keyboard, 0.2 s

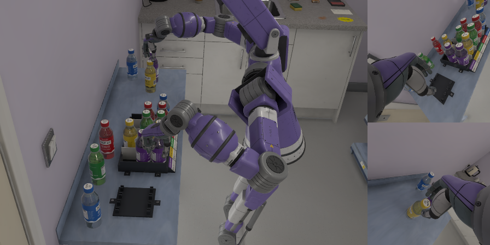R -143 879 1795, 0 100 0, -54 0 84, 40, tips 15 19 124, 24 74 125, 6 74 126, -10 40 66. L -66 838 1019, -1 100 0, 83 1 -56, 39, tips 15 -20 125, 24 -74 126, 6 -74 125, -10 -40 66. Base. Camera 1082, 1 58 82, 100 -3 0

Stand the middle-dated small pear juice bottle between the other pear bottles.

R> a1 f4 w12 e3
